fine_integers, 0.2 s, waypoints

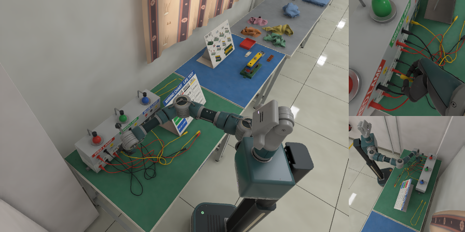R 694 -192 133, 62 19 -76, -47 -69 -56, 0, tips 19 36 106, 19 57 107, 6 45 62, -10 43 56, -22 42 51. Base. Camera 403 467 1249, 0 -65 -76, -100 -5 5
69389,-19202,13344,-24339,9238,-7651,0,1915,3624,10562,1900,5716,10733,601,4473,6219,-1006,4311,5581,-2174,4193,5098,0,0,0

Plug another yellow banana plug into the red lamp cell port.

70873,-20076,12558,-24190,8643,-7660,0,2095,4523,10111,2030,4763,10179,600,4474,6211,-1031,4256,5609,-2108,4107,5172,-2,4,0
